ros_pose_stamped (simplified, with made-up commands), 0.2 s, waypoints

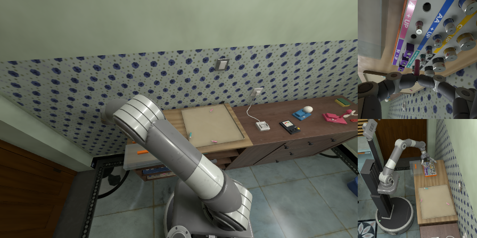R 481 407 959, 34 -49 -81, 83 56 1, 3, tips 0 -15 158, 30 113 166, 0 11 160, -30 113 166. Base. Camera 16 163 1651, 62 4 -78, 7 -100 0
pose: {position: {x: 0.4815, y: 0.4073, z: 0.9587}, orientation: {x: 0.448, y: 0.838, z: -0.142, w: 0.278}}
gripper: {position: 0.0032}
thumb: {thumb_x: 0.0000, thumb_y: -0.0155, thumb_z: 0.1576}
index: {index_x: 0.0303, index_y: 0.1135, index_z: 0.1655}
middle: {middle_x: 0.0000, middle_y: 0.0110, middle_z: 0.1600}
ring: {ring_x: -0.0303, ring_y: 0.1132, ring_z: 0.1661}
base: {forward: 0.0000, left: 0.0000, turn_left: 0.000}

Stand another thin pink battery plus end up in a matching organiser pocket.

pose: {position: {x: 0.4687, y: 0.4329, z: 0.9598}, orientation: {x: 0.377, y: 0.863, z: -0.130, w: 0.310}}
gripper: {position: 0.0000}
thumb: {thumb_x: 0.0000, thumb_y: -0.0137, thumb_z: 0.1566}
index: {index_x: 0.0303, index_y: 0.1131, index_z: 0.1657}
middle: {middle_x: 0.0000, middle_y: 0.0096, middle_z: 0.1587}
ring: {ring_x: -0.0303, ring_y: 0.1131, ring_z: 0.1661}
base: {forward: 0.0001, left: 0.0000, turn_left: 0.000}
